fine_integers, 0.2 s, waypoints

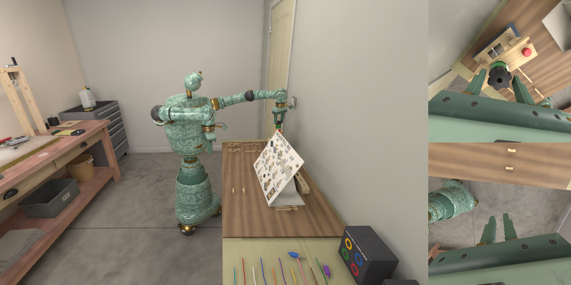R 586 -231 274, 0 0 -100, 91 -41 0, 17. L 561 473 256, -1 1 -100, -18 -98 -1, 57. Base. Camera 1355 -831 765, -70 58 -41, 65 76 -5
58594,-23065,27449,-26371,-17034,32,1687,56105,47267,25611,-31198,2819,136,5711,0,0,0

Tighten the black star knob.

58588,-23053,27455,-26372,-17034,32,1687,56038,47271,25640,-31201,2799,147,1711,-7,13,0
